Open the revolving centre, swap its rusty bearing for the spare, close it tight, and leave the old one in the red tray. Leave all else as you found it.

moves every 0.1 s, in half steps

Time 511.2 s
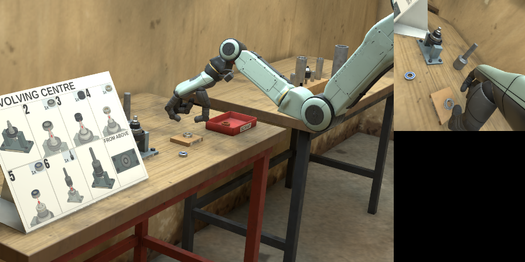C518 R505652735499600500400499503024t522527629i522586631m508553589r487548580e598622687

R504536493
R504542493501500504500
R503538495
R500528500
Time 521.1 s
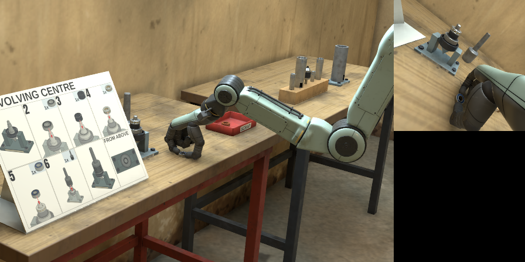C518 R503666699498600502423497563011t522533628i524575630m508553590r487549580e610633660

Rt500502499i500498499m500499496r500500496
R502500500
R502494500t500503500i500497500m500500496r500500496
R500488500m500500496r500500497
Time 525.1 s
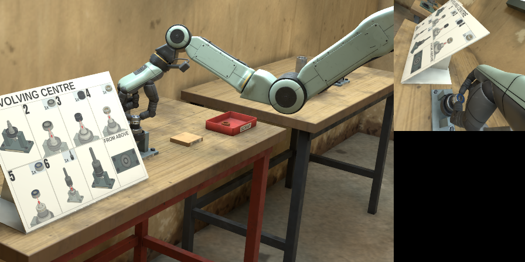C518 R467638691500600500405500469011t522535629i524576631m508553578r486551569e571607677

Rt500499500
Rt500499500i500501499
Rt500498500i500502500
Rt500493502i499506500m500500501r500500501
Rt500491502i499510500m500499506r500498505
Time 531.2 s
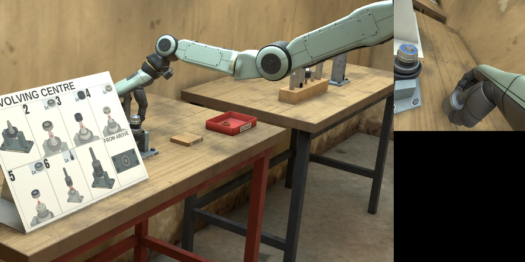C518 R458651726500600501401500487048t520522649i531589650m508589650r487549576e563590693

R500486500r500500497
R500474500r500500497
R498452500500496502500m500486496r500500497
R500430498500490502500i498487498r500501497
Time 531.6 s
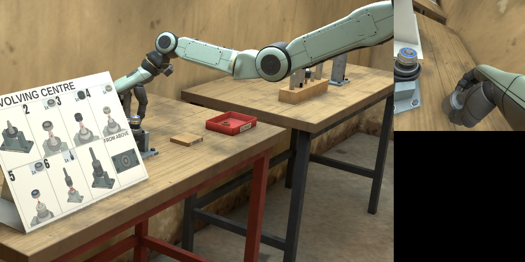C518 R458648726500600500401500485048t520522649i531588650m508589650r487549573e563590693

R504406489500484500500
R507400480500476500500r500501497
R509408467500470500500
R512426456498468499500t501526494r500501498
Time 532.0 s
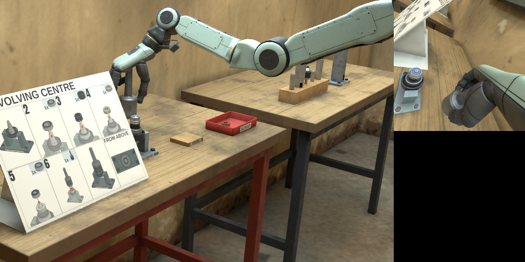C518 R459631723500600501404500472048t520522649i531588650m508589650r487550570e562586695

R512440448498466499500
R514450445500466500500r499501499
R517460440500464500500
R516468439498464499500
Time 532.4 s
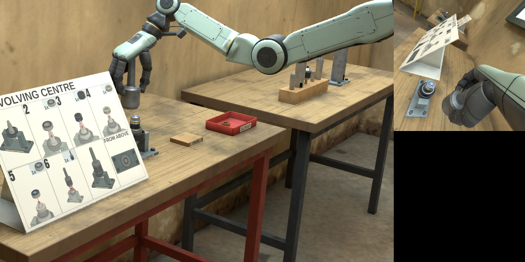C518 R462621712499600501414500449048t519522649i531588650m508589650r486551568e560585693

R516470437498466499500
R516474439500466498500
R517478440500464500500
R514482447498466500500
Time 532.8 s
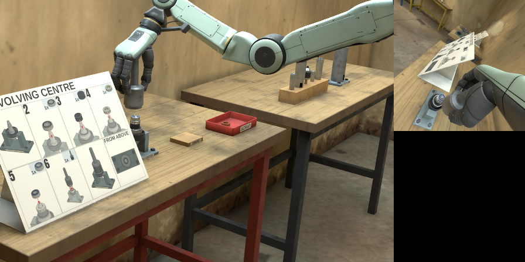C518 R465616698500600501431501428048t519522649i531588650m508589650r486551568e557584689

R513492458498472499500
R509500471500478498500
R505500486500488500500
hold
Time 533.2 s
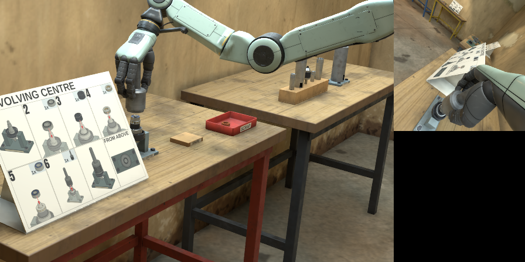C518 R467616690500600501447500416048t519522649i531588650m508589650r486551568e556583687

R502492500
hold
hold
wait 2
R504490499
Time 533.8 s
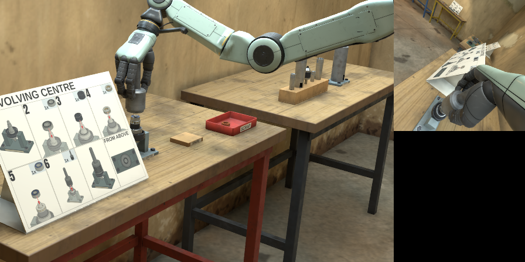C518 R467616690500600500446500416048t519522649i531588650m508589650r486551568e556583687

hold
hold
hold
R502508500500492500500
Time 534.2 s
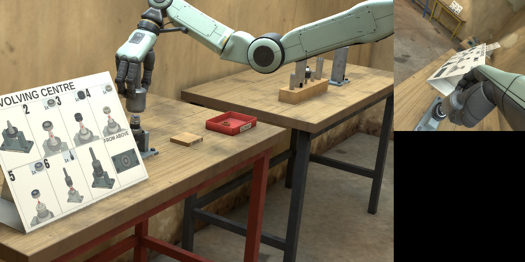C518 R468616690500600500447500415048t519522649i531588650m508589650r486551568e556583687

R504522499500484500500
R503534497500482500500
R501538498500480500500
R502534500500480500500
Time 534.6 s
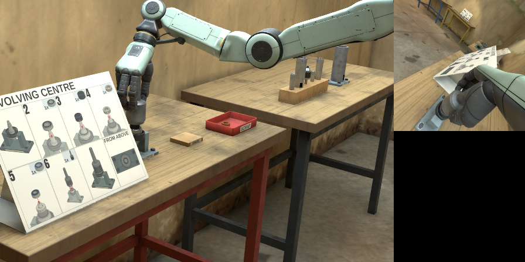C518 R468626690500600500460500408048t519522649i531588650m508589650r486551568e555580687

R502524500500484502500
R502518500500488500500
R502512500500490500500
R500508500500492502500
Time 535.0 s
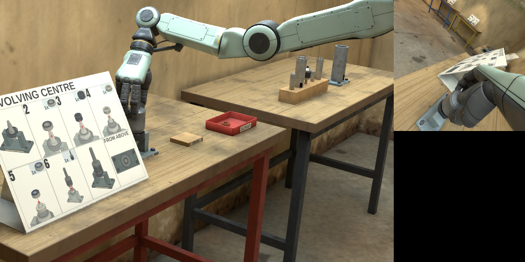C518 R468631690500600500469500405048t519522649i531588650m508589650r486551568e552575688

R502508500500492502500
R502500500t500526494
hold
hold
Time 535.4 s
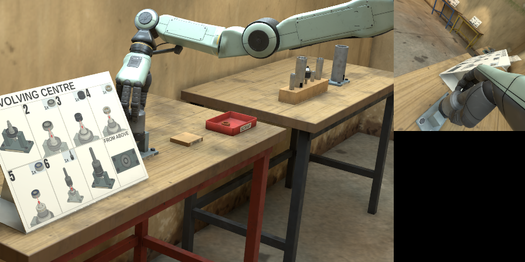C518 R468632690499600500471500404048t519521649i531588650m508589650r486551568e552573688

R500494500500514500500
R498494500500528500500t501525495i499488497m500487496
R500492500500536500500
R500492500500542500500
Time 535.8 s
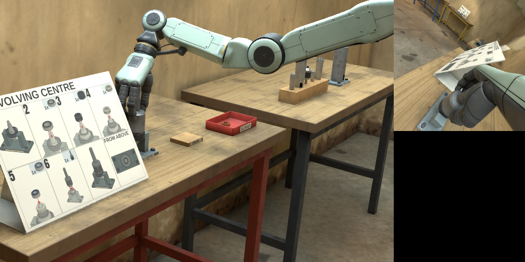C518 R468632690500600500455500411048t518521649i531588650m508589650r486551568e556583687

R500494500500546500500
R500492500500546500500
R500492500500552502500t502524496
R500494500500564502500
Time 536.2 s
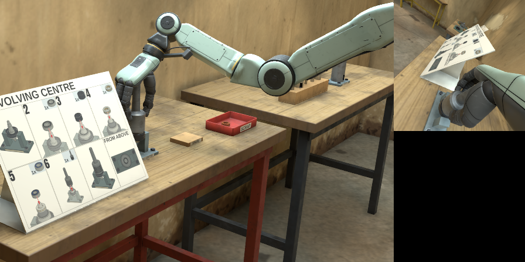C518 R468633690500600500426500433048t518521649i531588650m508589650r486551568e564597683

R502494500500574500500
R502494500500576500500
R502494500500574500500
R502494500502574500500
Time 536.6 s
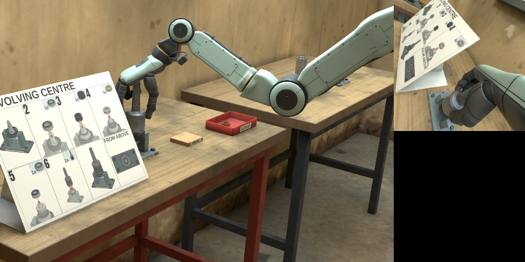C518 R468633690500600499400500491048t518521649i531588650m508589650r486551568e572608675

R502494500502576500500t503524495
R502494500502576501500
R502494500502574500500
R502494500502574500500
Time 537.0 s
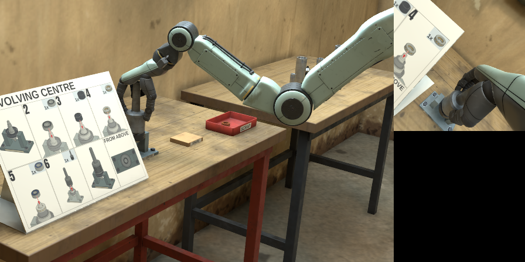C518 R467633690500600499412501547048t518521649i531588650m508589650r486551568e573612666

R502494500502578500500
R502498500502578500500t502513498i499494499m500493498
R502498500502580500500t500501500i500499500m500499500
R504498499501580498500t500499500i500501500m500501500
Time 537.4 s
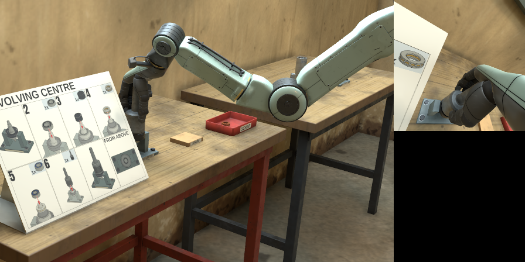C518 R467633690499600499447500585049t519521649i531589650m508589650r486551568e567607659

R502498500501564498500
R502500500501542498500i500501500m500501500
R503502497501512498500t500499500
R502502500501484498500t500496500i500505500m500504500
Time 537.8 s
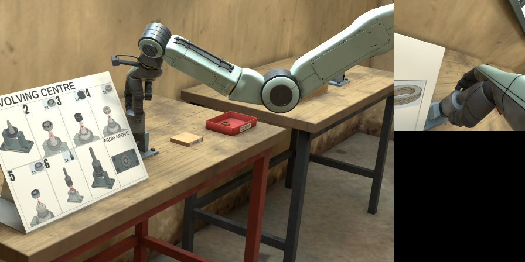C518 R467632690499600500477500597053t518519649i532591650m508592650r486551568e561601657

R502502500500454498500t501494500i499508500m500507500r500498505
R502500500500430498500t501496500i499506500m500506500r501497508
R502502500500420500500t501499500m500502500r501497508
R502502501500420500500i500499500r500499507
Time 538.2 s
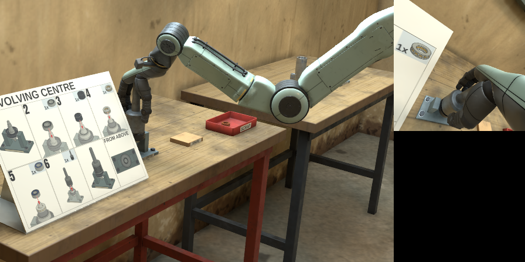C518 R468632690501600501430500572064t519515649i531597650m508598650r487548576e569609660

R500500500500422500500i500499500r500500504
R500500500498424500500
R500500500498424500500r500500501
R502502501498424500500r500500501
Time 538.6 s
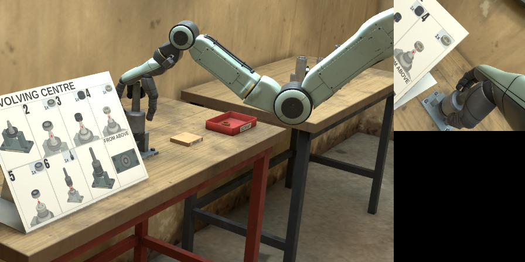C518 R468632690501600501402500521063t519515649i531597650m508597650r487548579e573612668

R502502501498424500500
R500500502498424500500
R500500500498424500500
R500500500498424499500
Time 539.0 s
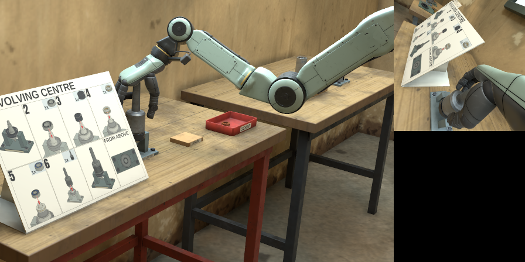C518 R468633690500600501407501464063t519515649i531597650m508597650r487548580e571607676

R500500502498424499500t500501500i500499500m500498500
R500498502498430500500t500504500i500496500m500495500
R500498502498438500500t500505500i500495500m500494500
R500498500498444500500t500505500i500495500m500494500
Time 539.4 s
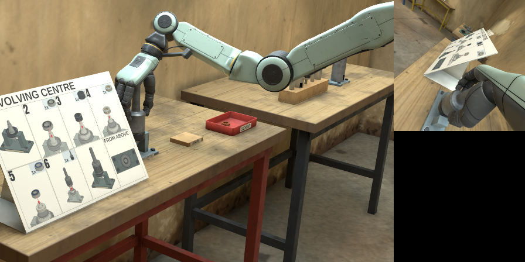C518 R468632690499600501436500423054t519519649i531593650m508592650r487548580e562595684

R500500500498448499500t500504500i500495500m500494500
R500500500500456498500t500499500i500494500m500494500
R500498500500468500500i500494500m500499499
R502498500500492500500t500505499i500498499m500497498
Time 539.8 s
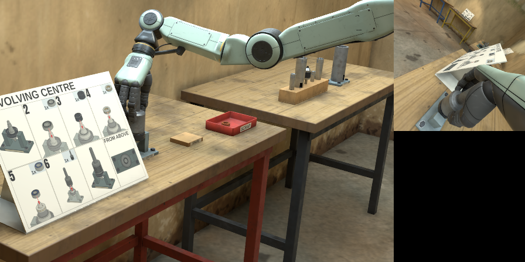C518 R467632690500600500461500408052t520518649i531588650m508589650r487548580e555580687

R502498501500520500500t500516498i499496499m500494498r500501497
R502500501500538500500t502524496i499492498m500490497r500500496
R502498501500546500500t502525495i499489498m499488497
R502498500500550500500t503524495i499488498m499486496r500500497
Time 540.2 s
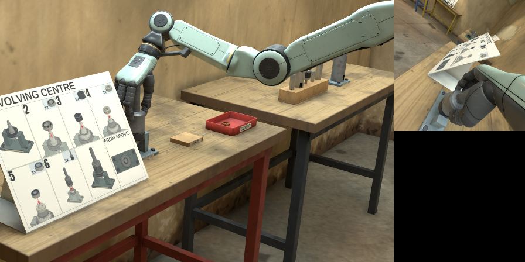C518 R468633690500600500436500423048t519522649i531589650m508589650r487548576e560591685

R500498500500552500500r500500497
R500498500500562500500r500500497
R502500500500572500500r500501497
R501500498500576500500r500501497
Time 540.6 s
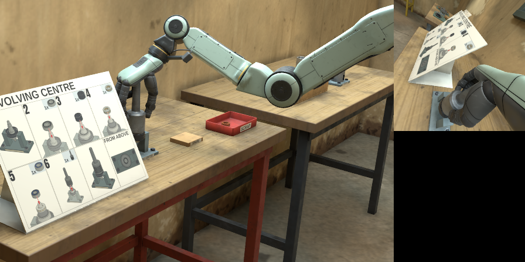C518 R468633690500600500410500457048t520522649i531589650m508589650r487549573e568604679

R501500498502576500500
R501500498502574500500r500501497
R502500500500574500500
R502500500502574500500
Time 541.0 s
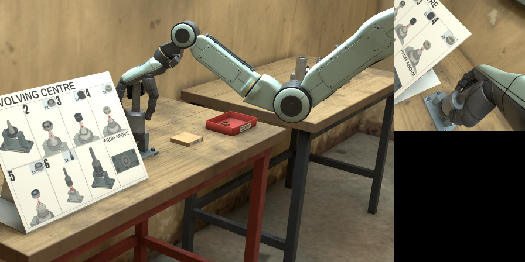C518 R468633690500600499402500520048t520522649i531589650m508589650r486550569e574611670

R501498498502574500500r500501498
R501500498501576498500
R501500498501576498500
R501498498501578498500t501514498i499492499m500492498
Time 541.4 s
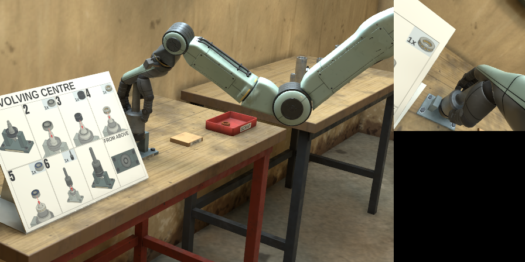C518 R468633690500600499429500570048t520522649i531589650m508589650r486551567e571611662

R501498498501580498500t500502500i500499500m500499500r500500501
R500500498501580498500t500499500i500501500m500501500
R501500498501564498500
R501500498501542498500t500500499i500501500m500501500
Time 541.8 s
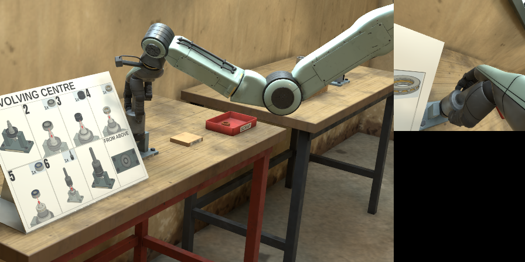C518 R468633690499600500471500596052t520520649i531591650m508591650r486551568e563603657

R500500498501512498500t500499500i500501500
R500498500500482498500t500496500i500504500m500503500
R502500500500452500500t500494500i499506499m500507499r500498505
R502500500500430500500t500496500i499505500r500499506
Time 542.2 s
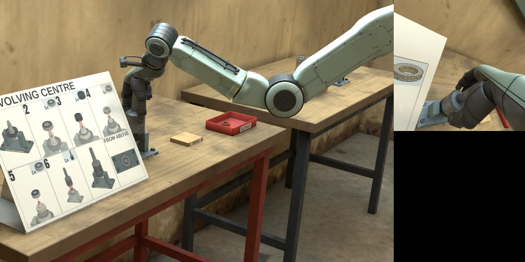C518 R468633690500600500455500589061t519516649i531596650m508596650r486550571e564604658

R502502500500422500500t500499500m500503500r500499506
R500500500500422500500r500499506
R500500500500422500500r500499505
R500500500500422500500r500499504
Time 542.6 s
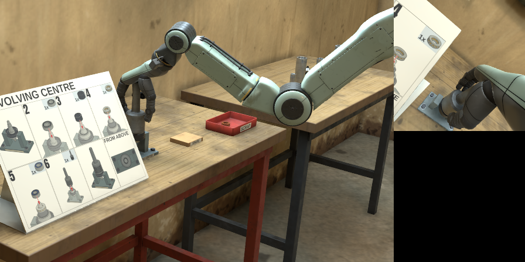C518 R468633690501600501412500548063t519515649i530597650m508597650r486549578e572611664

R500500500498424500500
R500502500498424500500
R500502502498424500500
R500500502498426500500
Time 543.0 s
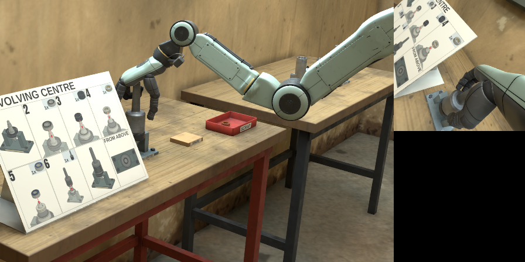C518 R468633690501600501400501499063t519515649i530597650m508597650r487548579e573610672

R500498502498426500500
R500500502498424500500
R500500500498422500500t500501500i500499500m500499500
R500498500498430499500t500504500i500496500m500496500
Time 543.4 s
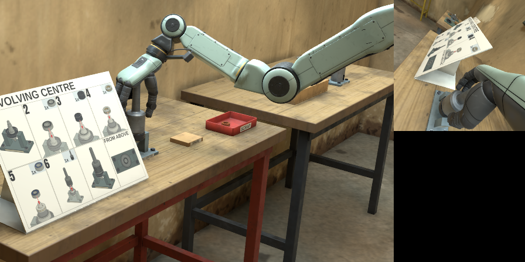C518 R468633690500600501420501439062t519516649i530597650m508597650r487548579e567601680

R500498502498440499500t500505500i500495500m500495500
R500498500498444500500t500505500i500495500m500495500
R500498500498448500500t500504500i500495500m500495500
R500498500500456498500t500499500i500494500m500495500
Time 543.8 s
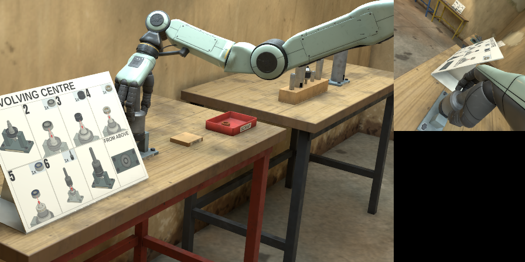C518 R468633690499600500452500412052t520520649i530591650m508591650r487548579e558587686

R500500500500466498500i500494500m500495500
R500500500500480500500t500504499i500498499m500498499
Rt500514498i500495498m500496498r500500498
Rt501523496i499492498m500493497r500500496
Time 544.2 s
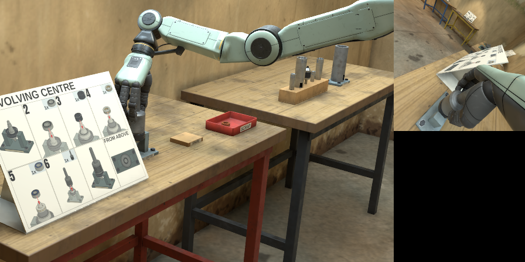C518 R468633690500600500463500407049t520520648i531589650m508589649r487548578e554578687

Rt501524495i499489498m500490497
R502498500500502500500t501523496i499488498m500489497r500500496
R500498500500512500500r500500497
R500498500500526500500r500500497
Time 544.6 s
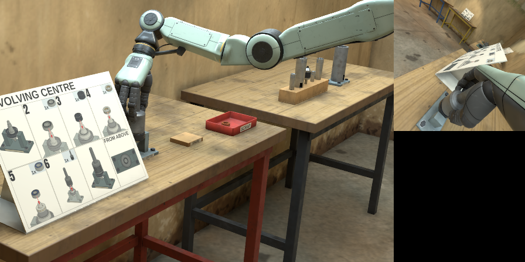C518 R468633690500600500457500410048t519522648i531589650m508589649r487549573e555581687

R502498500500538500500t502523496r500501497
R502498500500546500500
R500498500500550500500t503523496r500501497
R500498500500552500500
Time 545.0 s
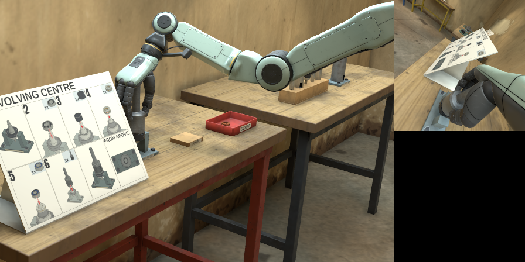C518 R468633690500600500428500430048t519522649i531589650m508589649r486550570e562594684

R500498500500560500500r500501497
R501500498500570500500
R501500498500576502500
R502498500500576502500r500501499
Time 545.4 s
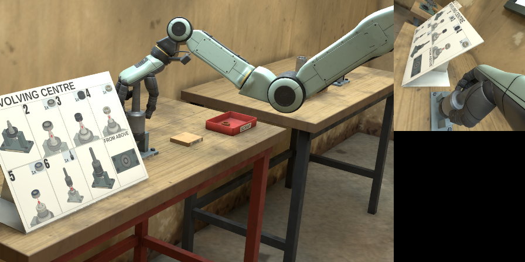C518 R468633690500600500405500470048t519522649i531589650m508589649r486550568e570607677

R501498498500574500500
R500500498500574500500
R500500500502574500500
R502498500502576500500
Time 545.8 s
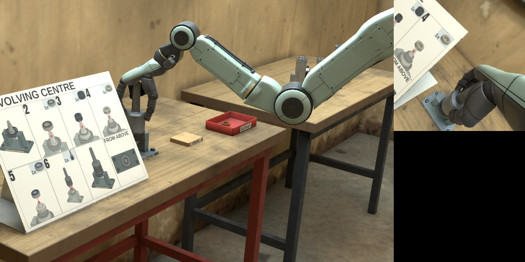C518 R468633690500600500406500533048t520522649i531589650m508589650r486551567e574612668

R500500498502576500500
R500500498502576500500
R501500498501578498500t502514498i499492499m500493499
R500500498501580498500t500502500i500499500m500499500
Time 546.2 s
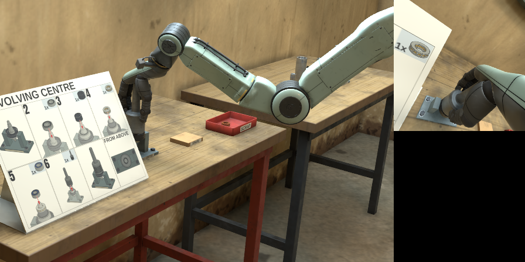C518 R468633690500600499441500581049t520522649i531589650m508590650r486551567e569609661

R500500498501578498500t500499500i500501500m500501500
R501500498501564498500
R502500500501544498500t501500500i500501500m500501500
R502500500501512498500t500499500i500501500
